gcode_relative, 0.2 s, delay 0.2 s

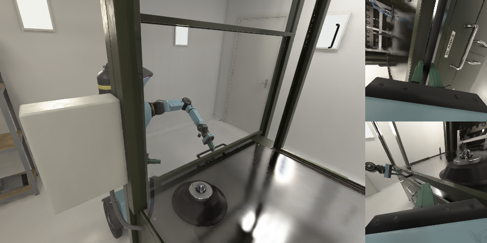R 368 31 98, 58 81 -6, 81 -58 1, 0. L 409 510 40, 83 -17 -53, -54 0 -84, 16. Camera 1213 -469 841, -71 57 -42, 61 79 4

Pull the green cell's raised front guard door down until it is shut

T2 G91 G1 X0.0 Y0.0 Z-4.9 A-0.5 B0.3 C0.1 S0.0
